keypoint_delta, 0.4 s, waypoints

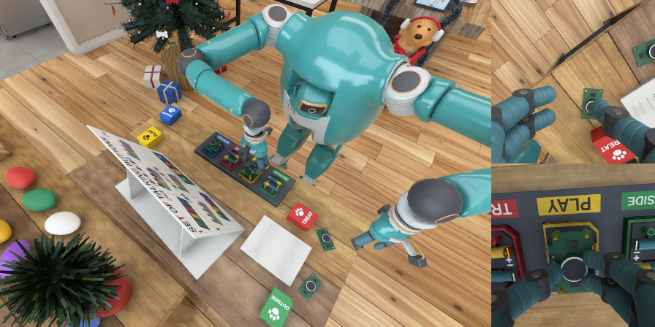R 45 653 451, 1 100 0, 79 -1 -61, 16, tips 0 -18 145, 12 16 146, -12 14 146. L 322 576 174, 0 100 -1, -97 -1 -24, 31, tips 0 25 145, 12 -24 147, -12 -24 146. Base. Camera 711, 3 82 58, 100 -4 0

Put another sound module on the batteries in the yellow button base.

R500499500511501492489501509t500503499i500497500m500497499 L492509508496501498505501500t500500500i500500500m500500500 B500500500
